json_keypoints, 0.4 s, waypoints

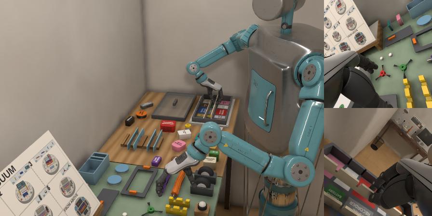R 126 -505 843, -9 0 -100, -85 52 8, 0, tips 15 40 124, 24 54 126, 7 55 125. L 524 238 906, 0 0 -100, -100 0 0, 96, tips 15 12 123, 21 -106 124, 4 -106 125. Base. Camera 758 1203 1668, -18 -89 -43, -98 21 -3
{"right": {"points": [136.7, -505.3, 962.1, 134.1, -510.1, 841.9, 117.1, -499.7, 843.5], "thumb": [15.2, 39.7, 124.3], "index": [24.4, 53.6, 125.8], "middle": [6.5, 55.0, 125.0]}, "left": {"points": [523.7, 238.5, 1026.5, 465.7, 238.5, 906.5, 581.7, 238.5, 906.5], "thumb": [15.2, 12.0, 123.1], "index": [21.2, -105.6, 124.2], "middle": [4.1, -106.2, 125.3]}, "base": [0.0, 0.0, 0.000]}

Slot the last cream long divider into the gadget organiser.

{"right": {"points": [134.3, -508.3, 959.7, 133.4, -510.6, 839.3, 116.0, -499.7, 840.9], "thumb": [17.0, 49.9, 121.1], "index": [23.0, 48.5, 123.9], "middle": [6.5, 50.9, 122.8]}, "left": {"points": [523.5, 238.6, 1026.6, 465.5, 238.5, 906.6, 581.5, 238.5, 906.6]}, "base": [0.0, 0.1, 0.000]}
